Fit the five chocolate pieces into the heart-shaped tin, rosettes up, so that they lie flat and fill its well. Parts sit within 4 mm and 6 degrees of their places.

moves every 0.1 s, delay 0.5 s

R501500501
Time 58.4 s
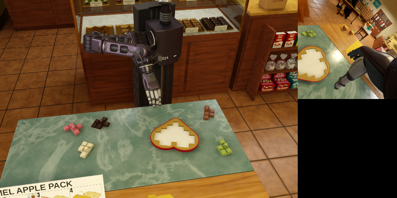C540 R503691479500600500538500407081t513490603i518589604m503590605r489590602l476588586e434653532

hold
Ri501500500r500491501l500498501
Rm501500500r500464495l502480506
Ri502500500m502500500r502447473l505455497
Rr502458456l506449473
Rr502481463l503469461
Rl502491469
Rl500500489
Rt500501500i500499500m500499500r500501496l501500496
R497500500500502500500t500512501i500485501m500488500r500501497
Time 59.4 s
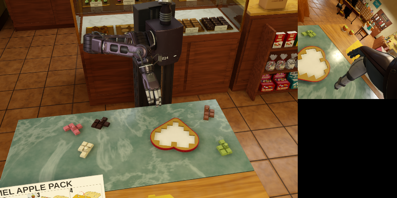C540 R503691479500600500538500407081t513490603i519589604m505590605r490542586l480552589e434653532

R491501498500505500500t500512501
R480504495500511500500t500514501i500488500m500488500l500500499
R468509493500518500500t500513500i500489500m500488500
R459515491500523500500t500511500i500495500m500488500
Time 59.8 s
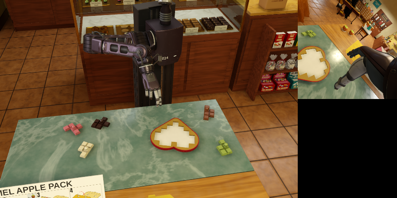C540 R503691479500600500538500407081t513490603i520588604m505589605r491533558l482532552e434653532

R456519489500524501500t500505500i500495500m500495500
R455522488500525501500t500501500i500499500
R455525488499526501500t500510499i500494500m500496499r500500499l500500499e489514509
R455527489499525501500t500500499i500499500m500499500r500499500l500501500
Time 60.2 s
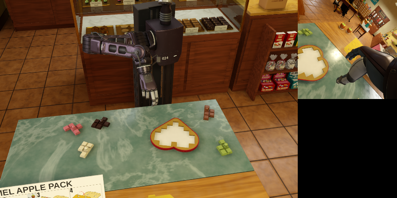C540 R494693477501600500522500403054t513506605i520571605m505574605r492534556l482533550e430656534

R455528489500525501500t501515497i499491499m500491498r500500499l500500499
R454530489500525501500t500497500i500501500m500500501r500500501l501500500
R455531488500525500500m500501500
R455531488500525500500l500500501
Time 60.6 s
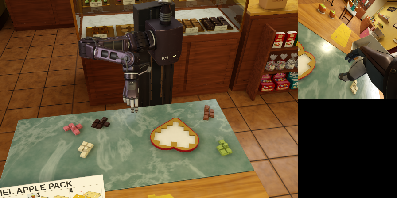C540 R477701472501600500490501401043t513512605i520567605m505568605r492534556l482533550e425664538

R455532489500525501500m500501500
R455533489499525501500
R455534488499525501500
R461532489500522501500
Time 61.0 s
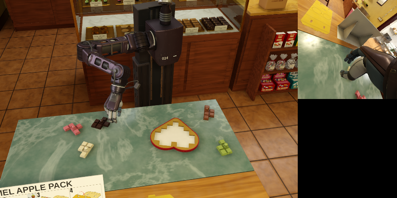C540 R456714467500600500454500411032t513519604i519563605m505563605r492534555l482533550e422670540

R469530492500518501500e510509486
R481522495499512500500
R491515498
R498507500
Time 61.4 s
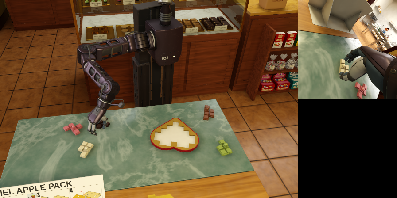C540 R436728462500600500424500434039t513513604i520565605m505565605r492534556l482533550e424672537

hold
hold
R501499501500501500500
hold
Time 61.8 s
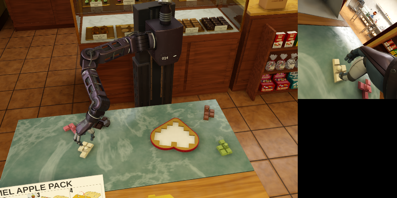C540 R424740459500600500411500454039t513513604i520565605m505565605r492534556l482533550e427675533

R501500500t500505500i500495500m500495500
R501505500
R500511501500499501500t500505500i500495500m500495500
R500514501t500504500i500495500m500495500e501507498
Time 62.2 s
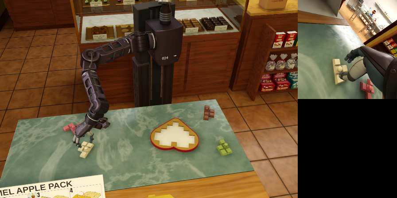C540 R424741459500600500411500454039t513513604i520565605m505565605r492534556l482533550e427675533

R500514501500500500500i500495500m500495500e501510497
R501511501t500503500i500494500m500495500
R501507500t500503500i500494500m500495500
R501503500t500503500i500494500m500495500
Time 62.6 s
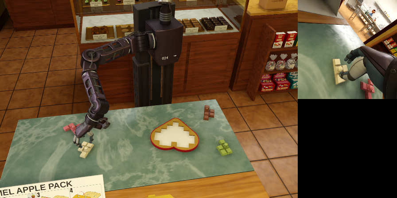C540 R424743459500600500411500454031t513517604i520561605m505561605r492534556l482533550e428676532

Rt500504500i500494500m500495500
Rt500504500i500494500m500495500
Rt500504500i500494500m500495500
Rt499500500m500499500
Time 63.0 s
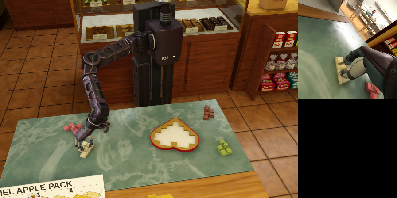C540 R424748459500600500411500454021t513521604i520555606m505555605r492534556l482533550e428679531

Rt500505499i499497499m500498499r500500499l500500499
Rt501511497i499497498m500496497r500500497l501500498
Rt501510497
Rt501510497i499495498m500495498r500500497l501500498
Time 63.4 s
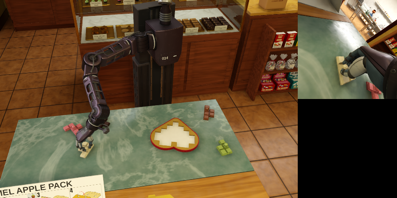C540 R424749458500600500411500454012t513524605i520547606m505550606r492534556l482533550e429679531

Rt501509498l501500498
Rr500500498
Rr500500498l500500498
R501499502
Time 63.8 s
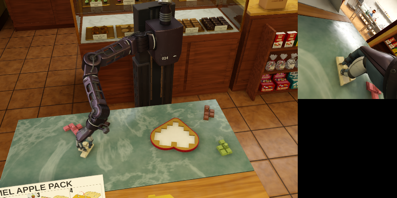C540 R424749458500600500411500454011t513525604i520547606m505549605r492534554l482533549e429679531

R502498502r500500498l500500498
hold
hold
R500497501r500501498l500501499
R501489501
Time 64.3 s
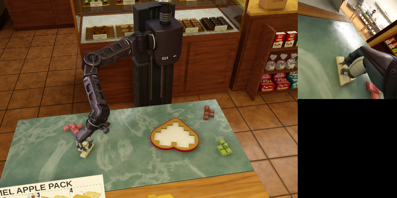C540 R424749459500600500411500454010t513525604i520546606m506549605r492533551l482533546e428679531

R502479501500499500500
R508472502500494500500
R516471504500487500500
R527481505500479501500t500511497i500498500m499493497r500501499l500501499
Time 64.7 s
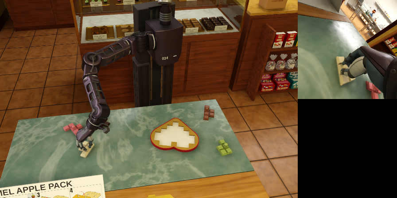C540 R424748459500600500411500454010t513525604i520546606m506549605r492533549l482533545e428679531

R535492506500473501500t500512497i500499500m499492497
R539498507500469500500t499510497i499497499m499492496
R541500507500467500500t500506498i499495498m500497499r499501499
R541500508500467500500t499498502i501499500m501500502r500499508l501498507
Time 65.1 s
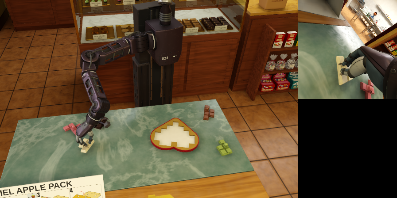C540 R427738459500600500416500446008t514526604i519543604m506550606r492534548l482534544e425677535

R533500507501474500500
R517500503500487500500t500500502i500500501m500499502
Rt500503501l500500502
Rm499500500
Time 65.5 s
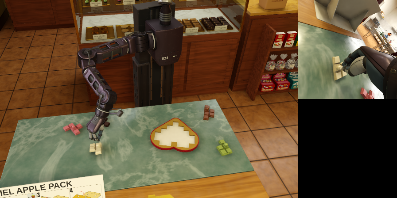C540 R445736462498600499453499412000t513535602i519542605m505542603r492535547l482535543e421678540

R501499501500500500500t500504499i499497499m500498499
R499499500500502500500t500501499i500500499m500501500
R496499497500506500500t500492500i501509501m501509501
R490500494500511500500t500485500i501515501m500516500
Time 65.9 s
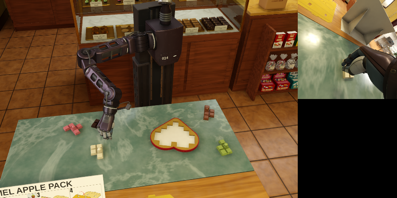C540 R451736463498600499469499405000t513534605i520543606m505542606r492534555l482533550e421678541

R484500491500517499500t500484500i500516500m500516499
R480504490500521499500i499511499m500511499
R480509489500521499500m500505500
R484513491500517500500
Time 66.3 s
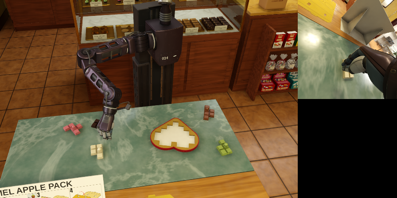C540 R450736462498600499464499407004t513531605i520547606m505547606r492534555l482533550e421678540

R490514495500512500500
R495510498500506500500
hold
hold
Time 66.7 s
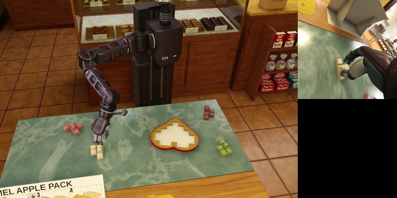C540 R443738458500600500441500419030t512518605i520560605m505561605r492534555l482533550e424678536

hold
R501508501t500506500i500495500m500495500
R500516501
R500515500t500506500i500495500m500495500
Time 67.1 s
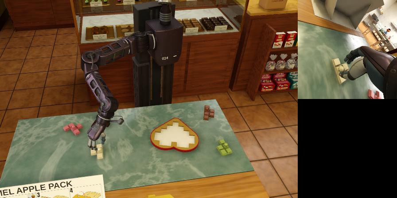C540 R439743457500600500432500426031t513517605i520561605m505561605r492534555l482533550e427678533

R501509500t500505500i500495500m500495500
R501504501t500504500i500495500m500495500
Rt500505500i500495500m500495500
Rt500505500i500495500m500495500
Rt500500499i500495500m500500499
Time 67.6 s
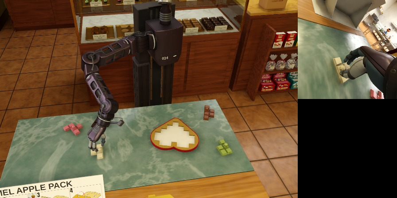C540 R439748457500600500433500426021t513523605i520556605m505556605r492534555l482533550e427680532

Rt500500499i500494500m500500499
Rt500506498i500499499m500496498
Rt501512497i499498498m500494498r500500499l500500498
Rt501513497r500500497
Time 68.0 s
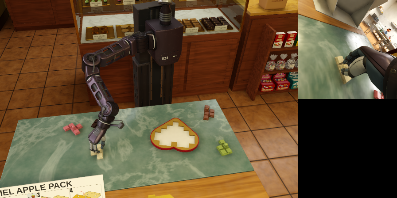C540 R439749457500600500432500426013t513526605i520551605m505552606r492534555l482533550e428680532

Ri499497499
Rt501510498m499494498r500500498l501500498
R501497501i499496499m499493498r500500498
R501489501r500500498l501500498
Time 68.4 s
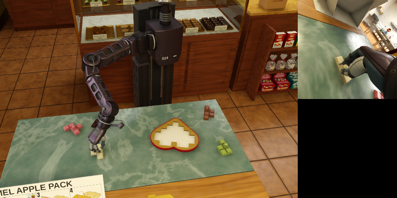C540 R439749457500600500433500426011t513527604i520548605m506552605r492534555l482533550e428680532

R502479501500499500500t500510497r500500498l500500498
R508472502500494500500i499495498r500500498l500500498
R517471504500488501500t500511496m500493497r499500498l500500498
R527480507499480501500t500512496m500492496r499500498
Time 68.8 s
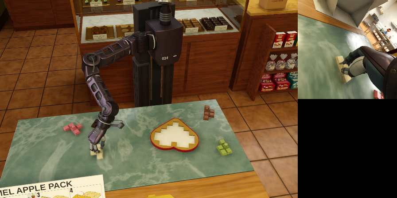C540 R439749457500600500433500426010t513528605i520549605m505552606r492534552l483533547e428680532

R535492508500473500500t500513495r500501498l500501499e495497507
R539498509500470500500t500513496l500501499e498497505
R542499509500468501500r500501499
R542499509500468501500r500501499l500501499
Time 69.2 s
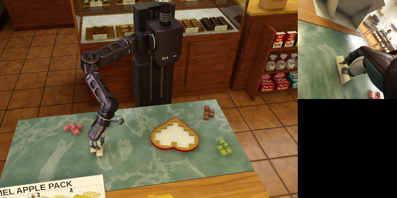C540 R442740457500600500437500422010t513528605i520548605m505552606r492534550l482533545e425678535

R542499509500468500500
R541500509500468500500
R541500510500468500500
R541500510500468500500
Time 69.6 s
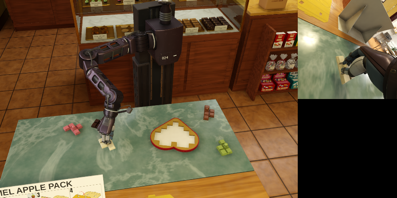C540 R459737461498600499478499402009t513528605i519548605m505552606r492535548l482534543e424677537

R541499509500468499500
R541499509500468499500e514493486
R541500509499468500500e516492484
R541499509499468500500e518496483
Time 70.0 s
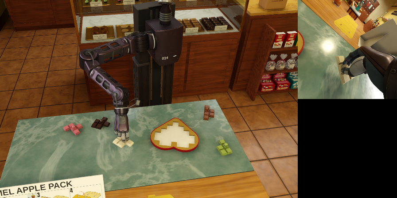C540 R474737464498600499521499402009t513528605i519548605m505552606r492535547l482535543e425677535

R541500510500468500500
R540499509500468500500
R541499509499468500500t498511497i500497499r499501500
R542500509499468500500t499512496i500496499m500491496
